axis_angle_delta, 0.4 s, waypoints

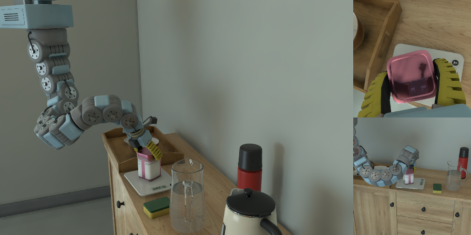R 522 173 113, -5 48 -88, 99 10 0, 78. Base. Camera 1507 -680 654, -67 69 -28, 72 69 -2

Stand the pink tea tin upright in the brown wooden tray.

position: 0.0 -0.1 3.4; gripper: 6.8
base: 0.0 0.0 0.0
